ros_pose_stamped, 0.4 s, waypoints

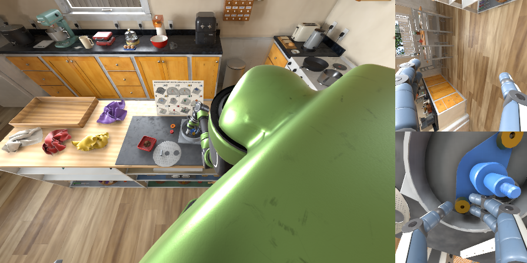R 432 -492 74, 0 -1 -100, -35 -94 1, 27, tips 0 -22 145, 12 22 146, -12 21 147. L 409 407 266, 71 41 -57, -49 -28 -82, 126, tips 0 75 145, 12 -74 147, -12 -74 147. Base. Head -54 56. Camera 75 -59 922, 33 -45 -83, -81 -59 0
right_pose: {position: {x: 0.4319, y: -0.4920, z: 0.0738}, orientation: {x: 0.984, y: -0.180, z: 0.001, w: 0.003}}
right_gripper: {position: 0.0268}
right_thumb: {thumb_x: 0.0000, thumb_y: -0.0224, thumb_z: 0.1451}
right_index: {index_x: 0.0115, index_y: 0.0215, index_z: 0.1463}
right_middle: {middle_x: -0.0115, middle_y: 0.0214, middle_z: 0.1465}
left_pose: {position: {x: 0.4086, y: 0.4074, z: 0.2665}, orientation: {x: -0.767, y: 0.443, z: -0.231, w: 0.402}}
left_gripper: {position: 0.1261}
left_thumb: {thumb_x: 0.0000, thumb_y: 0.0752, thumb_z: 0.1454}
left_index: {index_x: 0.0115, index_y: -0.0741, index_z: 0.1465}
left_middle: {middle_x: -0.0115, middle_y: -0.0741, middle_z: 0.1465}
base: {forward: 0.0000, left: 0.0000, turn_left: 0.000}
head: {pan: -0.938, tilt: 0.974}

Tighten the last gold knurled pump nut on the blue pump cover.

right_pose: {position: {x: 0.4308, y: -0.4913, z: 0.0740}, orientation: {x: 0.986, y: -0.167, z: -0.001, w: 0.000}}
right_gripper: {position: 0.0250}
right_thumb: {thumb_x: 0.0000, thumb_y: -0.0205, thumb_z: 0.1450}
right_index: {index_x: 0.0115, index_y: 0.0198, index_z: 0.1463}
right_middle: {middle_x: -0.0115, middle_y: 0.0190, middle_z: 0.1465}
left_pose: {position: {x: 0.4080, y: 0.4077, z: 0.2666}, orientation: {x: -0.767, y: 0.443, z: -0.231, w: 0.402}}
base: {forward: 0.0001, left: 0.0001, turn_left: 0.000}
